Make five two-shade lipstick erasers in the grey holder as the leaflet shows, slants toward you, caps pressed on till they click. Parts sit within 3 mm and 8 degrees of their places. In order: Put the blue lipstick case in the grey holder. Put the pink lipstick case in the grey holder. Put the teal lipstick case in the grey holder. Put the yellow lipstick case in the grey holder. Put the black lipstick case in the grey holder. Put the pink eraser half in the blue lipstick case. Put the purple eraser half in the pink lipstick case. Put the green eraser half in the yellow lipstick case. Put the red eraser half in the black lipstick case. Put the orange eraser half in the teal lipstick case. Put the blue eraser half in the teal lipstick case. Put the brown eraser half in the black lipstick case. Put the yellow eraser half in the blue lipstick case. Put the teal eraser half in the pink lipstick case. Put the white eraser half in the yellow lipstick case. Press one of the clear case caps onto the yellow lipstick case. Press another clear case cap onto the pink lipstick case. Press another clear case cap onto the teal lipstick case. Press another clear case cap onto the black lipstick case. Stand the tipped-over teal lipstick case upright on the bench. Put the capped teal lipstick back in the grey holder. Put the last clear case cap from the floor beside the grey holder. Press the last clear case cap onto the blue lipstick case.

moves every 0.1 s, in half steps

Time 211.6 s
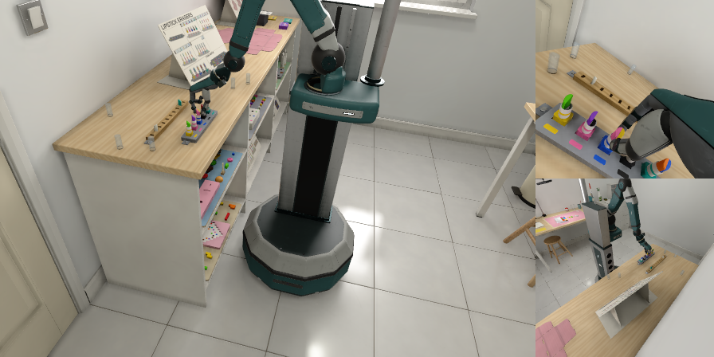C538 R442665562490599486404494527006t515531625i516560626m507544568e509534562

Rt500493500m500499503
Rt500498500i500505499m500499504
hold
Ri500499500m500500502
Ri500499500m500501502
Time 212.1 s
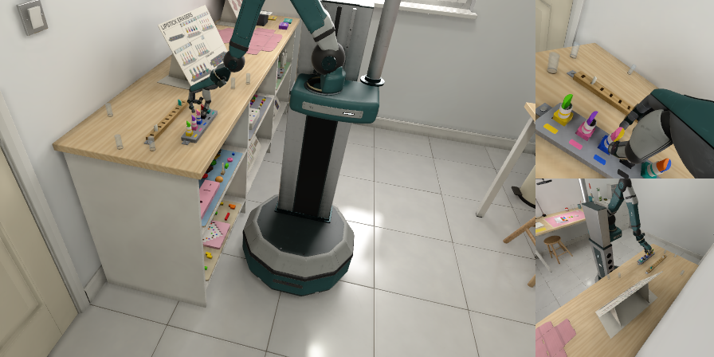C538 R441665562490599486404494527012t516527625i515567625m507543572e509534562

R500490500
R500476500
R502466501
R500462500
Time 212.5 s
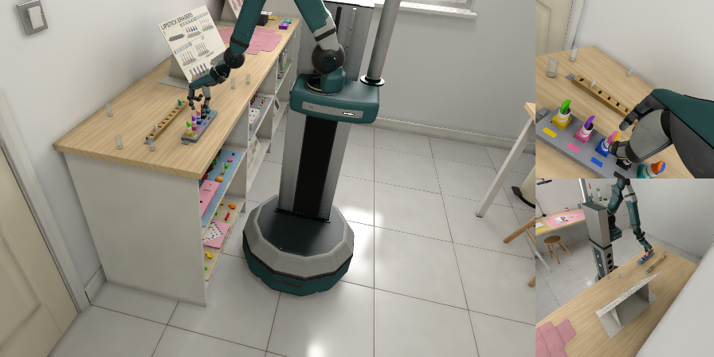C538 R441662562490599486404494527012t516528625i515566625m507544574e513532562

R500470500
hold
hold
hold
